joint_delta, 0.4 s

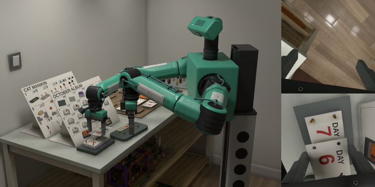R joints 81 1 -83 68 -101 93 7, 637 92 84, 0 0 -100, 85 -52 0, 73. L joints 110 77 -93 118 102 -102 43, 457 407 251, 0 0 -100, 0 100 0, 110. Torso joints 582. Base. Camera 453 1839 876, -2 -95 -32, -100 2 0

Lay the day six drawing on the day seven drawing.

R507447498415496487469496 L500500500500501500501500 B500500500
